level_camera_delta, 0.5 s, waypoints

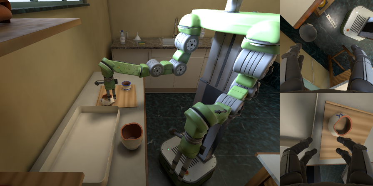R -207 558 794, -6 97 23, -25 -24 94, 65, tips 18 -45 147, 18 36 147, -18 36 147, -18 -35 147. L 184 555 308, 0 100 1, 67 0 74, 126, tips 18 74 147, 18 -74 147, -18 -74 147, -18 74 147. Base. Camera 701, 0 57 82, 100 1 0

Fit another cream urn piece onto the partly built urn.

R440530600516520503466t500521500i500486500m500486500r500514500 L500500500500500500500 B501500500
